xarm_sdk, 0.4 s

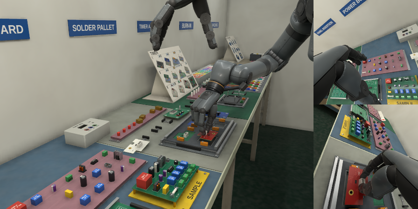R 436 -126 51, 1 3 -100, 76 65 3, 1, tips 17 34 123, 25 59 124, 6 45 64, -14 43 56. L 533 143 363, 0 0 -100, -100 0 0, 96, tips 17 13 122, 29 -106 123, 6 -107 125, -18 -107 121. Base. Camera 577 710 401, 3 -95 -30, -100 -3 -1
right.set_servo_cartesian([436.5, -126.2, 50.5, 178.4, -0.7, 130.2])
right.set_gripper_position(11)
right.move_thumb(17.1, 34.2, 123.1)
right.move_index(24.6, 59.0, 124.2)
right.move_middle(5.6, 44.9, 63.8)
right.move_ring(-13.6, 42.9, 56.0)
left.set_servo_cartesian([532.9, 142.6, 362.6, 180.0, 0.0, -90.0])
left.set_gripper_position(850)
left.move_thumb(16.9, 12.6, 122.0)
left.move_index(29.1, -106.0, 123.5)
left.move_middle(5.6, -106.9, 124.6)
left.move_ring(-18.0, -107.0, 121.0)
base.move(0.0, 0.0, 0.0)

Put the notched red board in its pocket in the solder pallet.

right.set_servo_cartesian([438.3, -125.8, 36.0, 177.7, 0.1, 131.8])
right.set_gripper_position(0)
right.move_thumb(19.1, 42.6, 120.8)
right.move_index(23.6, 50.6, 121.3)
right.move_middle(5.6, 44.5, 63.8)
right.move_ring(-13.4, 42.5, 56.3)
left.set_servo_cartesian([532.9, 142.5, 362.7, 180.0, 0.0, -90.0])
